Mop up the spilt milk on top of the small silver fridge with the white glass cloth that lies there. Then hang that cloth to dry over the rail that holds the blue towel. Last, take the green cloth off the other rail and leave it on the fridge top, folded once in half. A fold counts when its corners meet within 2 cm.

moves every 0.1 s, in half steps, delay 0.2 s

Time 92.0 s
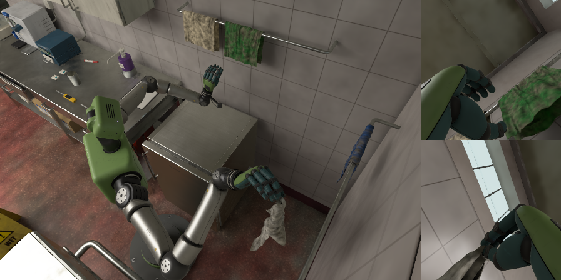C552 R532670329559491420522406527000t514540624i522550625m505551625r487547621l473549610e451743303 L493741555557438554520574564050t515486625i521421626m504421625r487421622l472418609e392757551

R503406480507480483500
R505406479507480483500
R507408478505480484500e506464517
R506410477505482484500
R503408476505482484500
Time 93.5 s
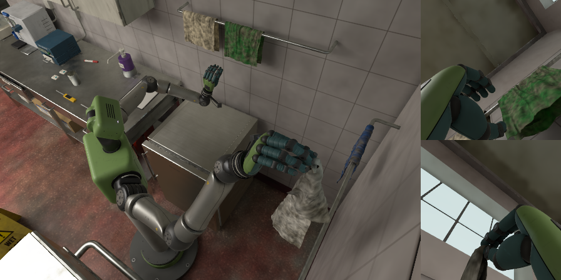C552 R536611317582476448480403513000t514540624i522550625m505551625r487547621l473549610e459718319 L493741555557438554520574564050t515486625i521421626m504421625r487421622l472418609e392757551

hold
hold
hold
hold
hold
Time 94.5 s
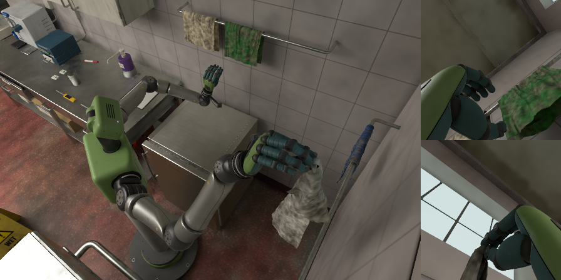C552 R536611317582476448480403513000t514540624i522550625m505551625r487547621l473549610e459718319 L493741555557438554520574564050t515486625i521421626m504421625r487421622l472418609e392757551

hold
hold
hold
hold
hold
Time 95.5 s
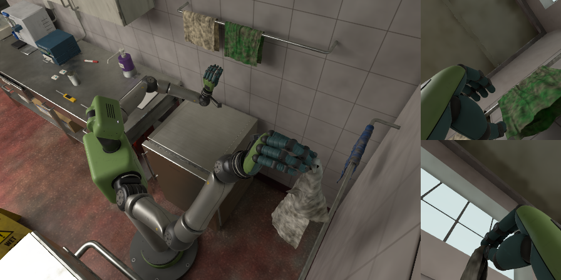C552 R536611317582476448480403513000t514540624i522550625m505551625r487547621l473549610e459718319 L493741555557438554520574564050t515486625i521421626m504421625r487421622l472418609e392757551

hold
hold
hold
hold
hold
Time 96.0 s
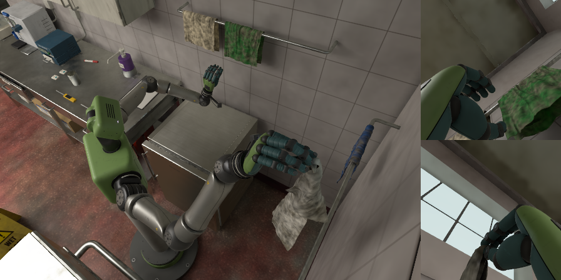C552 R536611317582476448480403513000t514540624i522550625m505551625r487547621l473549610e459718319 L493741555557438554520574564050t515486625i521421626m504421625r487421622l472418609e392757551

hold
hold
hold
hold
hold
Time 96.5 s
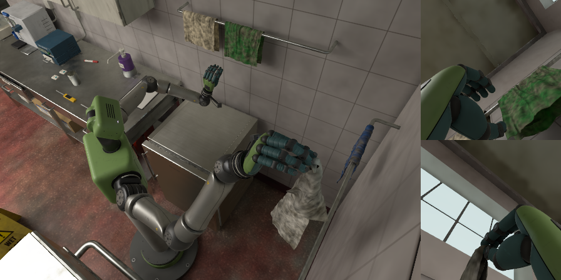C552 R536611317582476448480403513000t514540624i522550625m505551625r487547621l473549610e459718319 L493741555557438554520574564050t515486625i521421626m504421625r487421622l472418609e392757551

hold
hold
hold
hold
hold
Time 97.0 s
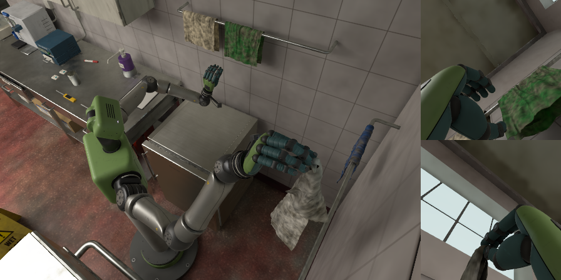C552 R536611317582476448480403513000t514540624i522550625m505551625r487547621l473549610e459718319 L493741555557438554520574564050t515486625i521421626m504421625r487421622l472418609e392757551

hold
hold
hold
hold
hold
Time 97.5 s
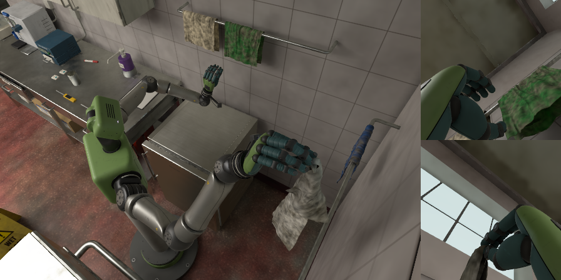C552 R536611317582476448480403513000t514540624i522550625m505551625r487547621l473549610e459718319 L493741555557438554520574564050t515486625i521421626m504421625r487421622l472418609e392757551

hold
hold
hold
hold
hold
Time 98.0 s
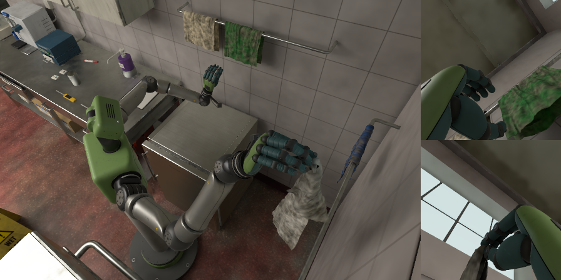C552 R536611317582476448480403513000t514540624i522550625m505551625r487547621l473549610e459718319 L493741555557438554520574564050t515486625i521421626m504421625r487421622l472418609e392757551

hold
hold
hold
hold
R511502487502502499500
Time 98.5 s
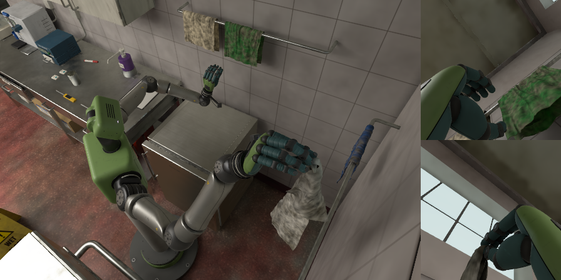C552 R536611317582476448480403513000t514540624i522550625m505551625r487547621l473549610e459718319 L493741555557438554520574564050t515486625i521421626m504421625r487421622l472418609e392757551

R522504473503502501500
R531508464503504501500
R532508461503504501500
R534508462503504501500
R535506459503504501500
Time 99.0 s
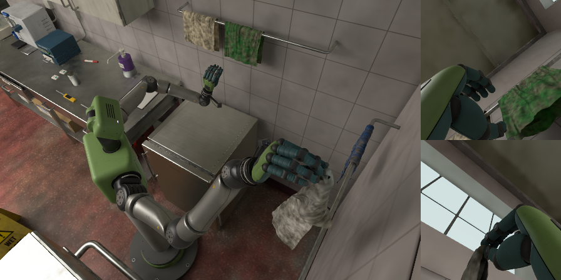C552 R542612310580478445481403511000t514540624i522550625m505551625r487547621l473549610e460717321 L493741555557438554520574564050t515486625i521421626m504421625r487421622l472418609e392757551

R535506459503504501500
R532508461503504501500e505480522
R531510464503504501500
R528512463504504503500
R527518470502502504500
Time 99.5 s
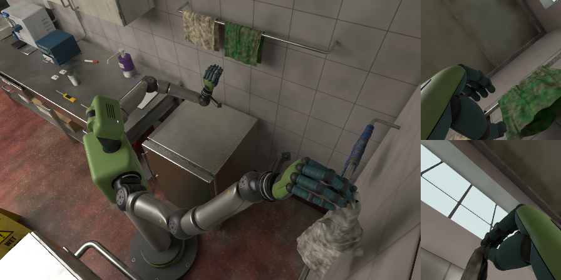C552 R551614300579480442482402510000t514540624i522550625m505551625r487547621l473549610e462714326 L493741555557438554520574564050t515486625i521421626m504421625r487421622l472418609e392757551

R522520473502502504500
R518522475503502505500
R516522478501500506500
R515524481501500506500
R516524478
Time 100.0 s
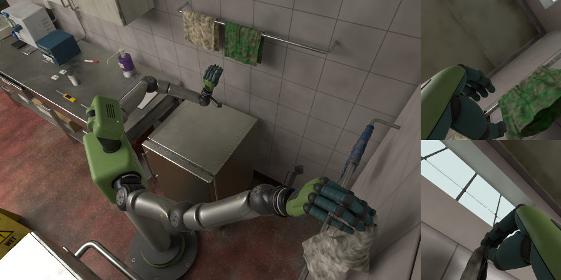C552 R557619292578484440486401508000t514540624i522550625m505551625r487547621l473549610e463711331 L493741555557438554520574564050t515486625i521421626m504421625r487421622l472418609e392757551

R516524478502500504500
R516524483503500505500
R513528486
R514532493501502502500
R513534495501502502500
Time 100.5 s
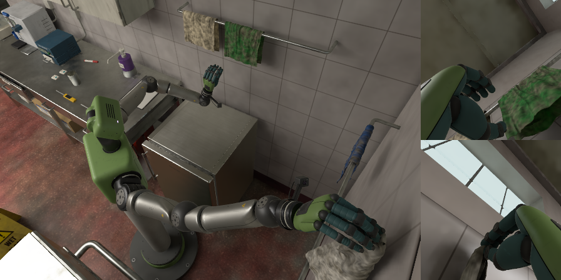C552 R562627287579488440490401507000t514540624i522550625m505551625r487547621l473549610e464713331 L493741555557438554520574564050t515486625i521421626m504421625r487421622l472418609e392757551

R513532500501502502500
R512534501501504502500
R513536503
R513544504504502503500
R514550511505502506500e498532474
